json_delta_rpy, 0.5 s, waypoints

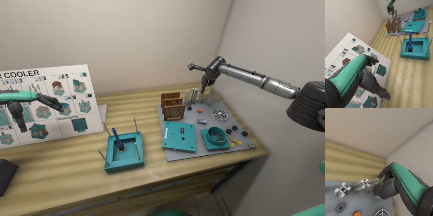R 645 -399 105, 0 0 -100, 87 -50 0, 15, tips 15 26 125, 15 69 125, 6 43 74, -10 40 66, -22 39 59. L 501 322 192, -13 -11 -98, -64 77 0, 96, tips 15 12 123, 21 -106 124, 4 -106 125, -13 -107 122, -28 -104 102. Base. Head -14 41. Camera 109 -20 549, 69 -18 -70, -23 -97 1

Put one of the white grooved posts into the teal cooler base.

{"right": {"position": {"x": 0.0, "y": -0.1, "z": 0.1}, "grip": 0.04, "thumb": {"thumb_x": 0.1, "thumb_y": 9.5, "thumb_z": 0.0}, "index": {"index_x": 0.2, "index_y": -7.2, "index_z": 0.1}, "middle": {"middle_x": -0.4, "middle_y": 0.4, "middle_z": -0.5}, "ring": {"ring_x": -0.1, "ring_y": -0.1, "ring_z": -0.7}, "little": {"little_x": -0.2, "little_y": -0.1, "little_z": -0.3}}, "head": {"pan": 0.1, "tilt": 0.0}}
